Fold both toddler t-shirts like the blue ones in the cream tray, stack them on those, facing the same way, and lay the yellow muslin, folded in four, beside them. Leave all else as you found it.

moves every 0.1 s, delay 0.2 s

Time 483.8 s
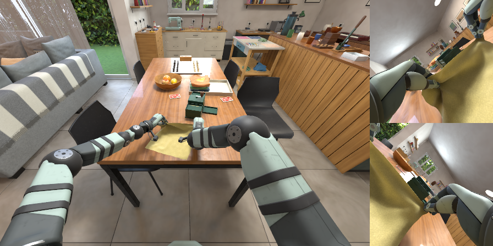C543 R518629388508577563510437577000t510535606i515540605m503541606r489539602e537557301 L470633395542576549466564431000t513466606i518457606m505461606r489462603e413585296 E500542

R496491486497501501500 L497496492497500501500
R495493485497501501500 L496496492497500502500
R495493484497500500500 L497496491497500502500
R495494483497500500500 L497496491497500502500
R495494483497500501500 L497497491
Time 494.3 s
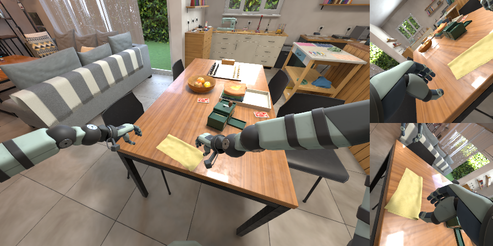C543 R519619337491598515451482586033t513516605i517562606m503563605r489563602e578526281 L443618351526595516460526412034t512484604i518437605m503437605r489437603e383563263 E500542

B504490516
hold
hold
hold
hold
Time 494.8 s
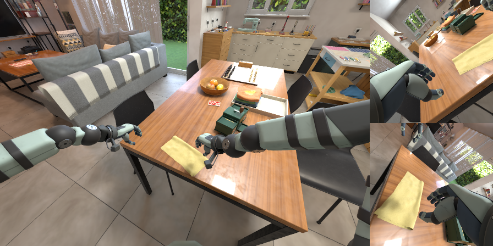C543 R519618337491598515451482586033t513516605i517562606m503563605r489563602e577526279 L443618351526595516460526412034t512484604i518437605m503437605r489437603e382563264 E500542

hold
R501499505500496500500t500498500i500502500m500501500r500502500 L510499497499495501500t500503500i500498500m500497500r500498500
R500499510499492501500t500495500i500506500m500505500r500505500 L518499494499490502500t500506500i500494500m500494500r500494500
R501500515498488501500t500494500m500506500r500506500 L528499492498486502500
R501500518497486501500 L533500491497483502500
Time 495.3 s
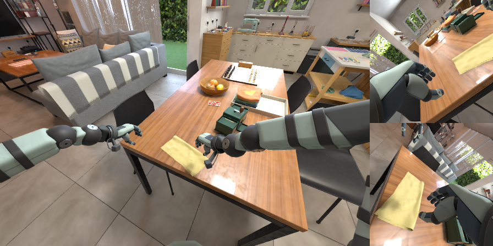C543 R519618338491598515448483584035t513516605i518563606m503563605r489564602e580528280 L446618351525595517465525410036t512485604i518436605m503436605r489436603e384562266 E500542

R500500519497485501500 L535500491496482503500
R499500518497485501500 L533500491496482503500
R498500517498486500500 L531500491497483502500
R498500516498488500500 L529500491497484501500
R497501514498488500500 L528501492497484501500e550483528
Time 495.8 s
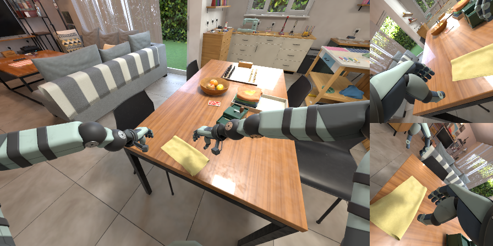C543 R518619348487599506428486568045t513510605i518568606m503569605r489569602e581534285 L462619346515597517493518402046t512490604i518431605m503431605r489431602e400549281 E500542

R497502513498489500500 L526501493497485501500
R496502512498490500500 L525502493497486500500
R496501511498491500500 L523502493497487500500
R495502510498492499500 L521502493498488500500e545490509
R496503509498493499500 L519503494498489500500e543489504
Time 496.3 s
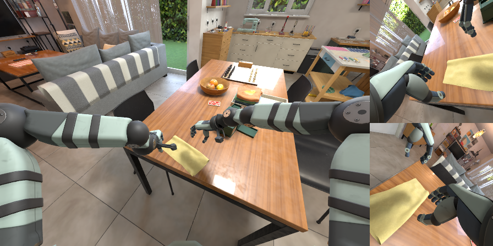C543 R516620356487599499415489551045t513510605i518568606m503569605r489569602e576540291 L477620342510598515521512403046t512490604i518431605m503431605r489431602e426541292 E500542

R495503507498494499500 L517503495498490499500e539489500
R495503506498495499500 L515503495497491499500e535492499
R494504505498495499500 L513503496498492499500e530495499
R494504505499496499500 L511504497498493500500e525499500
R494504504499497499500 L509505497498494500500e520501500
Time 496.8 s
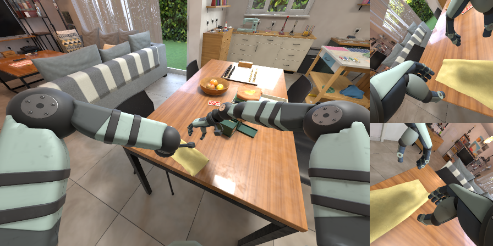C543 R514622360489599493409493542045t513510605i518568606m503569605r489569602e571546296 L486622340508599512538508408046t512490604i518431605m503431605r489431602e446536293 E500542

R494504503499498499500 L508505497498495499500e517501499
R493506501 L506506498499496499500
R492508500499500499500 L505508501499497499500
R492513499499501499500 L504514506499497499500
R491518497499502499500 L505519510499498499500
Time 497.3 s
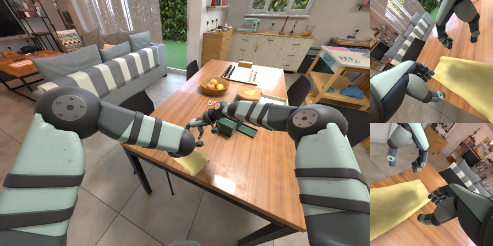C543 R511625362491599491408495539045t513510605i518568606m503569605r489569602e566550299 L490625339508599510545505411046t512490604i518431605m503431605r489431602e454537293 E500542

R492523495499502499500 L505523512499499499500
R493524495499502499500 L504524511499499499500
R496523496 L503523506500499499500
R497519497 L502519502
R499514498 L500514500
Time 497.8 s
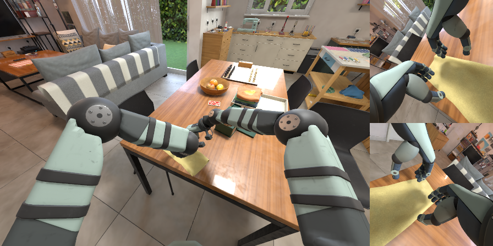C543 R507637360492599489409498542045t513510605i518568606m503569605r489569602e563556301 L493637345510599508549502413046t512490604i518431605m503431605r489431602e459546297 E500542

R499510499 L500510499
R500505499 L499505499
hold
L499499499
hold
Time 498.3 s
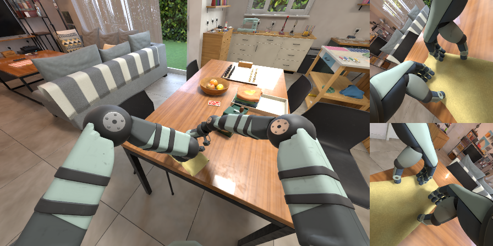C543 R507642360492599489409497542045t513510605i518568606m503569605r489569602e563559303 L493642345510599509549503413046t512490604i518431605m503431605r489431602e460549298 E500542

hold
hold
R498499499 L499499499
L498499499
R498499499
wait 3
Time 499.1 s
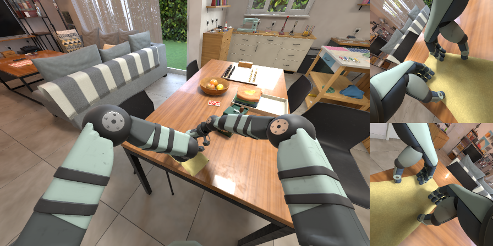C543 R506642360492599489409497542045t513510605i518568606m503569605r489569602e562559303 L493642345510599509549503413046t512490604i518431605m503431605r489431602e460549298 E500542

R500500499 L499501499
R500502499 L499502499
R500503498 L500503499
R500503498 L500503499
R500503499 L500503499
R500502499 L499503499
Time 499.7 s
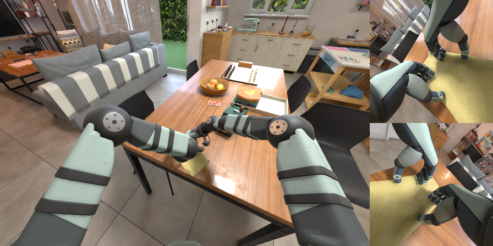C543 R507643360492599489409498542045t513510605i518568606m503569605r489569602e562559303 L493644345510599509549503413046t512490604i518431605m503431605r489431602e460550299 E500542

hold
hold
hold
R500500499 L500500499
R499502499 L500501499
R499502499 L500502499
